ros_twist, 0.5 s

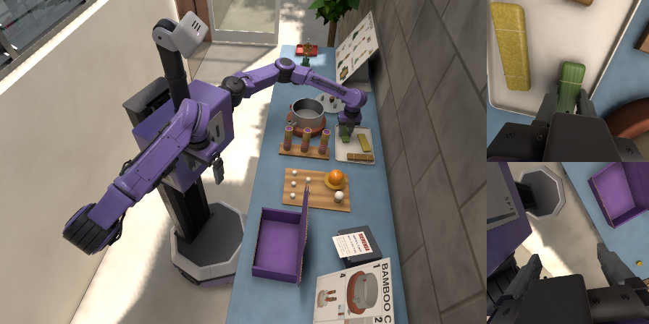R 260 -159 373, 0 0 -100, 100 0 0, 94. L 485 569 26, 0 0 -100, -87 -49 0, 33. Base. Camera 665 -524 1042, -38 52 -77, 84 55 -4

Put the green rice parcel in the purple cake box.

right_twist: {linear: {x: 0.000, y: 0.000, z: 0.000}, angular: {x: 0.00, y: 0.00, z: 0.00}}
right_gripper: {position: 0.094}
left_twist: {linear: {x: 0.063, y: -0.116, z: 0.144}, angular: {x: 0.00, y: 0.01, z: 0.38}}
left_gripper: {position: 0.028}
cmd_vel: {linear: {x: 0.000, y: 0.000}, angular: {z: 0.000}}
